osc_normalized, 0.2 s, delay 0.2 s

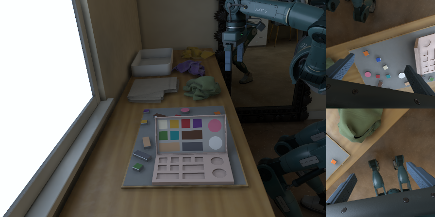R 416 16 312, 0 0 -100, 0 -100 0, 110. L 307 389 291, 0 0 -100, 0 100 0, 110. Base. Camera -31 1329 605, 53 -72 -45, -83 -56 -8

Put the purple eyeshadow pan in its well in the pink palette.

[0.000, 0.000, 0.000, 0.000, 0.000, 0.000, -1.00, 0.000, 0.000, 0.000, 0.000, 0.000, 0.000, -1.00, 0.133, 0.183, -0.042]
